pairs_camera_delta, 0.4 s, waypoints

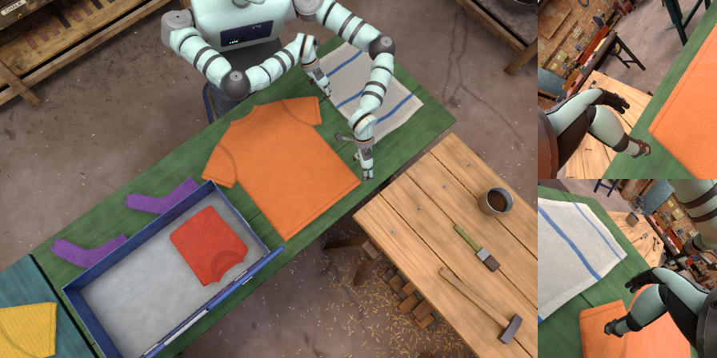R 187 -336 1543, -3 31 95, 68 70 -21, 66, tips 12 0 104, 18 78 105, 3 78 105. L 319 -37 1446, -2 31 95, -39 -88 28, 66, tips 13 0 104, 18 -79 105, 4 -78 105. Base. Camera 1470, 2 -31 -95

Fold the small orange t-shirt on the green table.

R: position x=-4 y=+24 z=+67 rotation rx=+0.3 ry=-0.5 rz=-2.8 grip=-1 thumb thumb_x=+0 thumb_y=+0 thumb_z=+0 index index_x=+0 index_y=+0 index_z=+0 middle middle_x=+0 middle_y=+0 middle_z=+0 | L: position x=-12 y=+12 z=+73 rotation rx=+0.1 ry=-3.0 rz=-9.1 grip=-1 thumb thumb_x=+0 thumb_y=+0 thumb_z=+1 index index_x=+0 index_y=+0 index_z=+0 middle middle_x=+0 middle_y=-1 middle_z=+0 | base forward=+0 left=+0 turn_left=+0.0
